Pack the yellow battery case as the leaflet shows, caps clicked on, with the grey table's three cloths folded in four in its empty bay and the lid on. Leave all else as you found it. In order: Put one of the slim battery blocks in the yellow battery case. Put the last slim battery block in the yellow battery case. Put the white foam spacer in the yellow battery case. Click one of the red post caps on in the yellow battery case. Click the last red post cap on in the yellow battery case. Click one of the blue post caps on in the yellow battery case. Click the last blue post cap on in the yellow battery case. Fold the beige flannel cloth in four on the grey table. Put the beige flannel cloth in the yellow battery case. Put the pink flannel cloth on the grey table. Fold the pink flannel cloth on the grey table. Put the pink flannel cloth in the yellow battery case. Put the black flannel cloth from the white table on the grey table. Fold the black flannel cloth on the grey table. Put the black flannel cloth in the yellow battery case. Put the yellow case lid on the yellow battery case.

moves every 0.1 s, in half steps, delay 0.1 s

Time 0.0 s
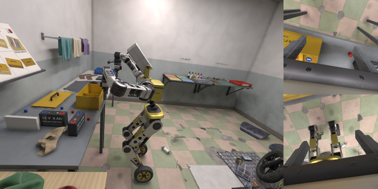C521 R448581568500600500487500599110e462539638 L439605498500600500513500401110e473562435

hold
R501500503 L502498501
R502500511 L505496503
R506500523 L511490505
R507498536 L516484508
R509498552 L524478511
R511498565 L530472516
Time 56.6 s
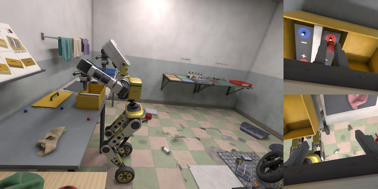C521 R406579608500600500487500599110e444558660 L385609529500600500491500600019e412541464

L498518499
L500518500
L500516500
L500514500
L500510500
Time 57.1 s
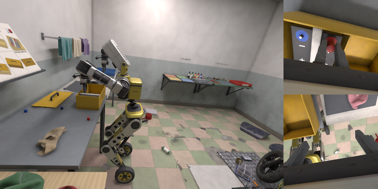C521 R406579608500600500487500599110e444558660 L385613529500600500491500600019e411543464

L500506500
hold
hold
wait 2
L498502499
L498506499
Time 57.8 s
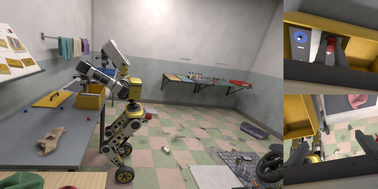C521 R406579608500600500487500599110e444558660 L385615529500600500491500600019e411544464

L498508499
L500508500
L498508499
L498510499
L498512499
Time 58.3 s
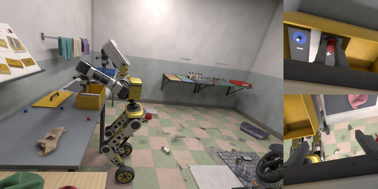C521 R406579608500600500487500599110e444558660 L385616529500600500491500600019e410544464

hold
L499512497
hold
hold
L498508499
L498504499
L499500497
L499496497
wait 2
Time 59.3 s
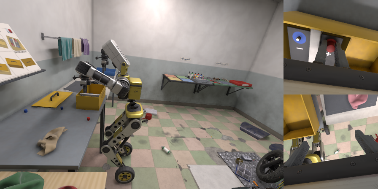C521 R406579608500600500487500599110e444558660 L385616529500600500491500600019e410545464

L498496499500500500510
L498496499500500500507
hold
hold
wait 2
L500494500
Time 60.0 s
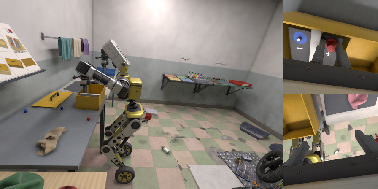C521 R406579608500600500487500599110e444558660 L385616529500600500491500600026e410544464

L500484500
L500470500
L501458498
L506454487
L513456473500500500503
